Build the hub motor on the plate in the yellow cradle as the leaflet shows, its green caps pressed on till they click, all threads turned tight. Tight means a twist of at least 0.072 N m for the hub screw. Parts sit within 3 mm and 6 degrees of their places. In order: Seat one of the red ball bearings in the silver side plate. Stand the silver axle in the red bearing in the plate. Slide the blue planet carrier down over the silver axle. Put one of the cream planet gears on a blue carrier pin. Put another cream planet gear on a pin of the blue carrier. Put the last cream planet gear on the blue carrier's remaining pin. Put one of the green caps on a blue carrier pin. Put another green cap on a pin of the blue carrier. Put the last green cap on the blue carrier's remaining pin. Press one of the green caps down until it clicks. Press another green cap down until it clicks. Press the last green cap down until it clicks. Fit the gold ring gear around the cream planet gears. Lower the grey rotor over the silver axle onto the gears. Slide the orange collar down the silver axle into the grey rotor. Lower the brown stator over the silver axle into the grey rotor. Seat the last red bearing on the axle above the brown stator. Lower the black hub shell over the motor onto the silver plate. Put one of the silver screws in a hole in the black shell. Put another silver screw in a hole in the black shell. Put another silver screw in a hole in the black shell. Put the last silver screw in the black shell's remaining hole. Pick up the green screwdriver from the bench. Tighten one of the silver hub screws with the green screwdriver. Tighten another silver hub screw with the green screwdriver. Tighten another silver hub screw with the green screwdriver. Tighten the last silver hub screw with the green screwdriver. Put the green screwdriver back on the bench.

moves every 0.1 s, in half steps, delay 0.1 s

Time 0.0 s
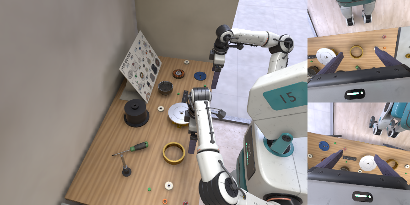C549 R568701463500600500478500402128e640655467 L529706375500600500478500402128e532652301

hold
R500496500 L500496500
R500482500e500482500 L500482500e500482500
R500466500e500466500 L500466500e500464500
R500454500e500456500 L500454500e500458500
R500448500e499454498 L500448500e501456502
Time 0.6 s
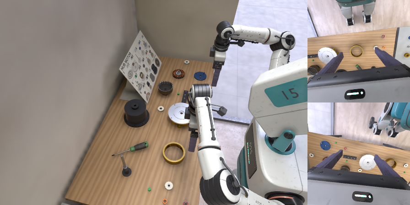C549 R568695463500600500478500402128e640651467 L529700375500600500478500402128e532648301

R500452500e499454498 L500452500e502456501
R500458500e500458500 L500458500e500458500
R500460500e500460500 L500460500e500458500
R500462500e500460500 L500462500e500460500
R500464500e502462501 L500466500e498462499
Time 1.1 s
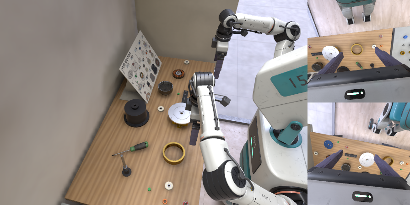C549 R568682463500600500478500403128e639638467 L529688375500600500478500402128e532635302

R500474500e503466505 L500474500e497464497
R500490500 L500488500
hold
hold
hold
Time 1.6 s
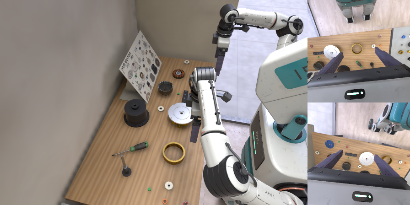C549 R568678463500600500478500402128e640632467 L529683375500600500478500402128e532629301

hold
hold
R499500502498504501500
R499506510495512503500
R501512519488524507500
R499522527481536509500e518550526
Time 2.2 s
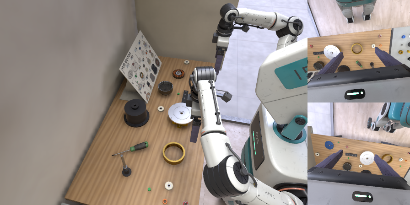C549 R568679464498600497471497404128e640633468 L529683375500600500478500403128e532629301

R494532529475546508500e514564533
R488542530471552507500e509576536
R479552525466556503500e503586536
R469560516463556498500e489590534
R458564503460552493500e473592532
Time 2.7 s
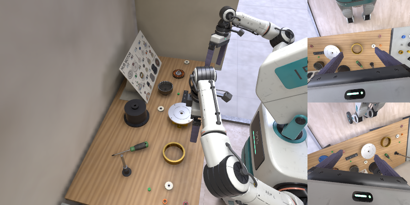C549 R564690471485595473432470433128e644652477 L529683375500600500478500403128e532629301

R447564490462548488500e459588528
R440560477465542482500e444576524
R436552468472534480500e435568517
R436544462477528479500e435554511 Le500500500
R443534459482522481500e440536506
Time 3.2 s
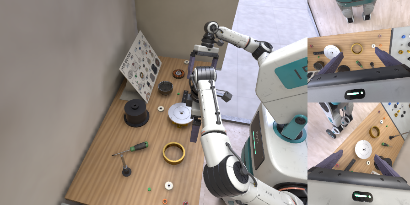C549 R549707466482585450408467477128e631675484 L529683375500600500478500402128e532628301

R450522463488518484500e443524503
R462518471493512488500e458514501
R478510482496506493500
R490502491499504498500
hold
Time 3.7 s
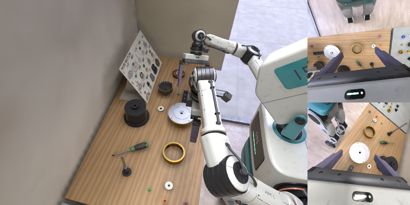C549 R538712459486582445403477491128e617682485 L529683375500600500478500402128e532629301

hold
hold
hold
R500502500
R493504494499502498500
R482506483498504493500
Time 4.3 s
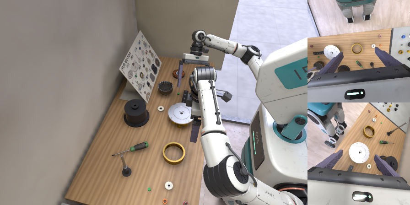C549 R538712458486582445403477492128e618682485 L529683375500600500478500403128e532629301

R471510471497506489500e461504498
R459512462497510482500e450500495
R451510451498514479500e436498491
R446510442502514478500e427494486
R441508436509516475500e420484480
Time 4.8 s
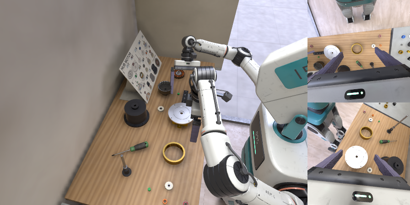C549 R527715448493582444400493501128e605683484 L529683375500600500478500402128e532628301

R439504436515520475500e414470474
R440498438521522477500e416454467 Le501500498
R444494445527524478500e418442459
R448488457532526482500e427434455 Le500502500
R453482468537530487500e440430453
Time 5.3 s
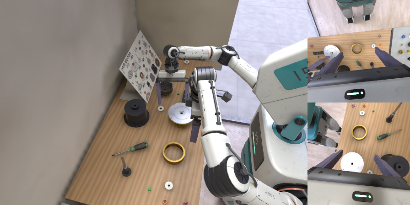C549 R511715432504592461404514522128e581673475 L529684375500600500478500402128e532629302

R458478480537530494500e451426451
R463476492536530497500e465434453
R466472501532528503500e474440458
R474474505528522505500e485450465
R482478505520516503500e491462473
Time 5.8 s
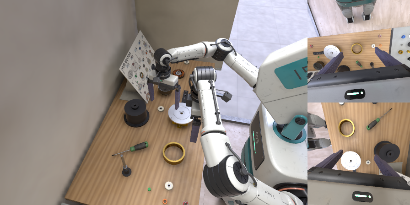C549 R500708429502600492415506552128e568654462 L529683375500600500478500402128e532629301

R489486503512510503500e496478484
R495494503506504502500
R499500502502502501500
R500500500
hold
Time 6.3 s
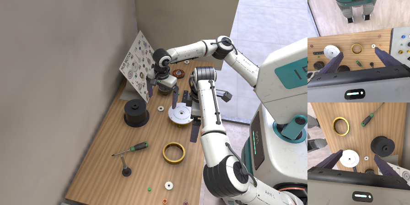C549 R498706430500600500418500558128e567648458 L529683375500600500478500403128e532629301

hold
L490494491500498500500
L475488479500494500500
L460480466500488500500
L448474455500482500500
L436470445500476500500
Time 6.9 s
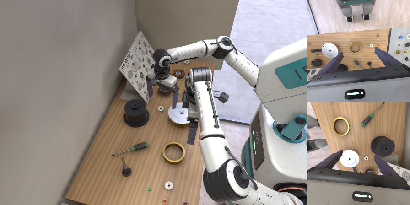C549 R498705429500600500418500558128e567648458 L524681371500600500483500402128e531629298

L428466439500472500500
L431466442500472500500e504494472
R500500500500500500460 L441470449499476502500e505492481
R506492493500500500460 L455476461498482501500e503496488
R512484480500498500460 L464482472498488499500e504498495
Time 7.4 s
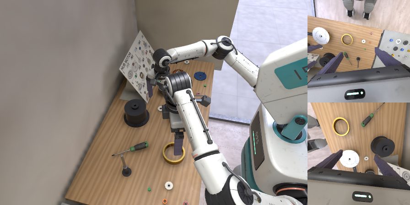C549 R498706429500600500418500558128e567648458 L506672356500600501507501400128e531628289

R521488462 L480490482500494500500e501498498
R534500445498498501460 L493496494
R542514431498496501460 L500500500499500502500
R547524420498494501460
R550530414496494501500
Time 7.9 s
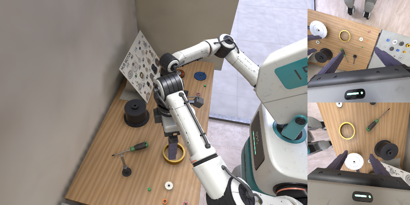C549 R505705417499600499417499556082e568646458 L501669352500600500513500401128e531628288

R549532412494494500500
R545534411494492500500e489498487 L500500500
R541534410493490502500
R536534408493488502500
R530536405493488502500
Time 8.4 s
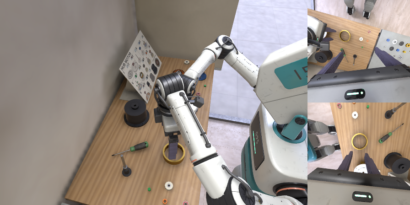C549 R518714393497600495413500550048e566646455 L501669352500600500513500401128e531628288

R524536403493488502500
R519536401493488502500
R511534399493490504500
R505534400491490504500e462510436
R498534400491488502500e465512432
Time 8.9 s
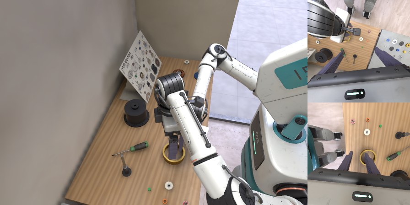C549 R524724365495599490408500540048e555649442 L501669352500600500512500401128e531628288

R494536401493488502500
R492540402493490502500
R490546406493492502500
R491556412495494503500
R491564421495494503500
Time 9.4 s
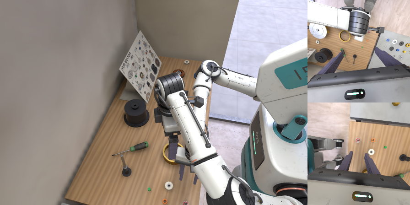C549 R522735338495598483405501530048e545655421 L501669352500600500513500401128e531628288

R494568440
R494568461496496501500
R496558478
R498544491498498501500
R499526498
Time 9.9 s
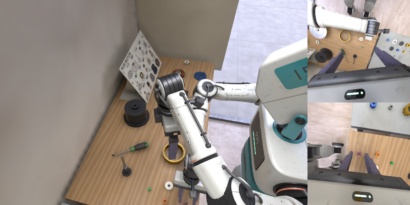C549 R521752323496598480403501526048e542667407 L501669352500600500512500401128e531628288

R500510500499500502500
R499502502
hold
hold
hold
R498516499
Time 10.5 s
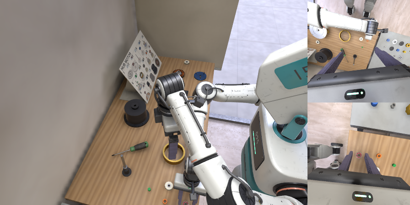C549 R521756323494598480403500526048e541668406 L501669352500600500512500401128e531628288

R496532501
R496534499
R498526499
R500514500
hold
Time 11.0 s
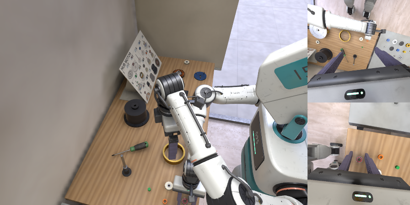C549 R520762323495598480403500526048e541672405 L501669352500600500513500401128e531628288

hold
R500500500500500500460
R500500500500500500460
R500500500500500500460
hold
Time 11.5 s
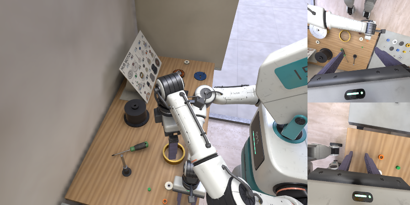C549 R520763323494598480403500526048e541673405 L501669352500600500512500401128e531628288

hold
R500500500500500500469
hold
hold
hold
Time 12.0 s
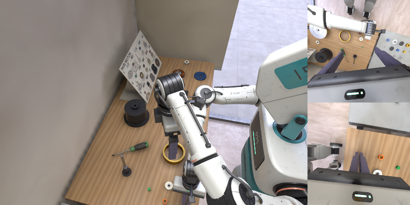C549 R520763323494598480403500526006e541673405 L501669352500600500512500401128e531628288

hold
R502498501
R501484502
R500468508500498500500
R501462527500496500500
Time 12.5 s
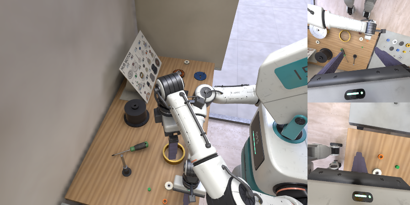C549 R520761323494598480403500526000e541672406 L501669352500600500512500401128e531628288

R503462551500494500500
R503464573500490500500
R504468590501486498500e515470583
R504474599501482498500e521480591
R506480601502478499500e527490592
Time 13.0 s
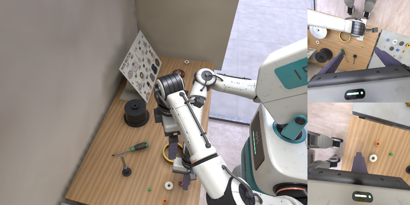C549 R521751339496598479402500518000e543664422 L501669352500600500512500401128e531628288

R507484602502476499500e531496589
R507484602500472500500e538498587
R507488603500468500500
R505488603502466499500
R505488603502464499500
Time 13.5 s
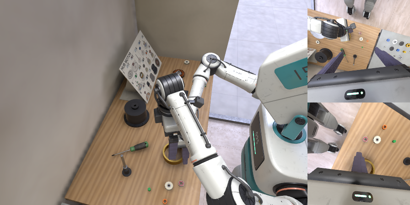C549 R523746370501598479401499490000e554663448 L501669352500600500513500401128e531628288

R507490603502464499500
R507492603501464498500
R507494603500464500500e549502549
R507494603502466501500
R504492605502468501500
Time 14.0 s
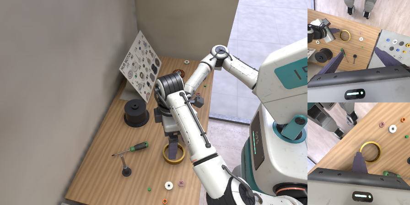C549 R525744399509598480410499457000e568665465 L501669352500600500512500401128e531628288

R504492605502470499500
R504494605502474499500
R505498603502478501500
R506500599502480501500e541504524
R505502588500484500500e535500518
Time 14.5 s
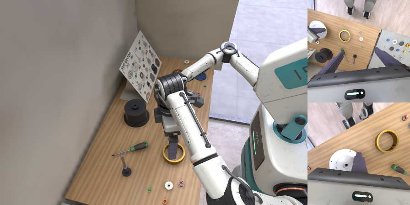C549 R527742428513598484423499436000e582668475 L501669352500600500512500401128e531628288

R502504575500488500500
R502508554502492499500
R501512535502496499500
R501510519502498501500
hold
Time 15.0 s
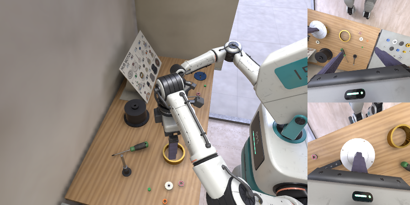C549 R528744444515598485429500430000e588669478 L501669352500600500513500401128e531628288

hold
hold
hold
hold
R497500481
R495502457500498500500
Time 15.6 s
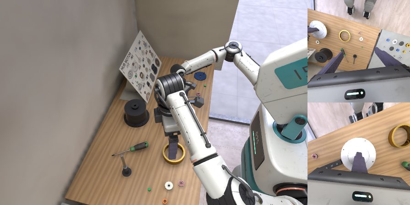C549 R528744444515598485429500430000e589669479 L501669352500600500513500401128e531628288

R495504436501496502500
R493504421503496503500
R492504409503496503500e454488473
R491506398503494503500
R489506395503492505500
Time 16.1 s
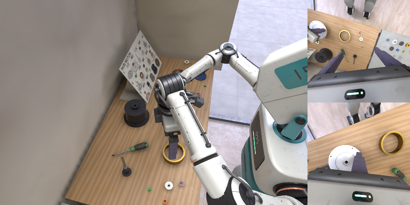C549 R526745426513598488431500427000e580668474 L501669352500600500512500401128e531628288

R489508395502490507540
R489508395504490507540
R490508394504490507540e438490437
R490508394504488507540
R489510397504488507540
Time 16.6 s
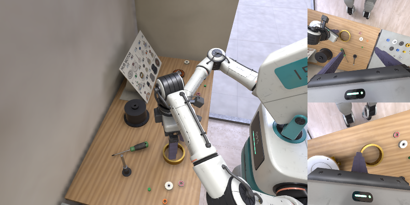C549 R523747396509599493438500421006e562666459 L501669352500600500512500401128e531628288

R489512395504490507520
R489512395502490507500
R489514395502492507500
R490516400502494507500
R491518411501494504500e474506414
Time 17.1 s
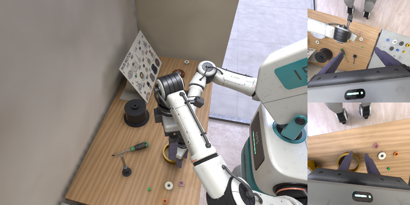C549 R520751367503600499446501416048e547667435 L501669352500600500513500401128e531628288

R491520425501494504500
R494522446
R497524466
R498514485
R499504496
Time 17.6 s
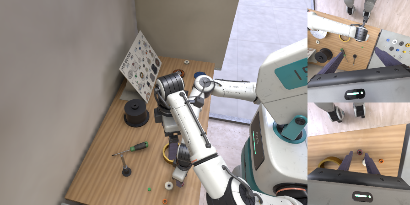C549 R518757349500600500449500414048e542670417 L501669352500600500512500401128e531628288

hold
hold
R500516500
R500530500
R500532500
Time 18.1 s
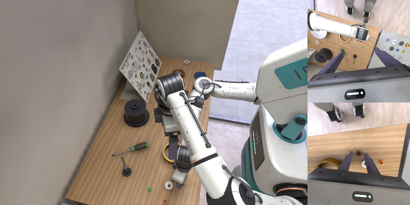C549 R518760348500600500449500414048e542671417 L501669352500600500512500401128e531628288

R500524500
R500514500
hold
hold
R500498500500498500460
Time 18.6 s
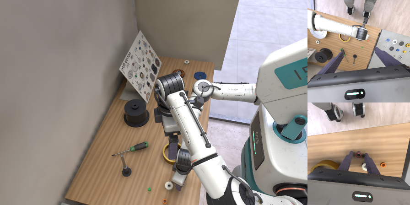C549 R518764348500600500449500414048e541674416 L501669352500600500513500401128e531628288

R500500500500498500460
R500500500500500500460
R500500500500502500461
hold
hold
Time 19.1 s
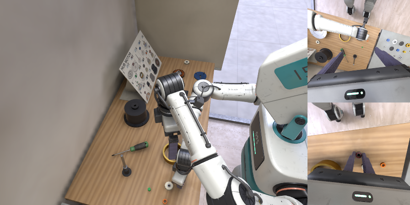C549 R518764348500600500450500414027e541674416 L501669352500600500513500401128e531628288

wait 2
R499484502
R500468506
R503458526
R506458547
R506460570
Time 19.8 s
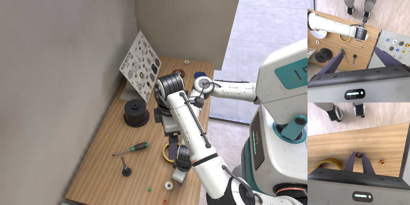C549 R518758351500600500450500414027e542671419 L501669352500600500512500401128e531628288

R507466587
R507472597
R507478602
R509482602e544482582
R509484602
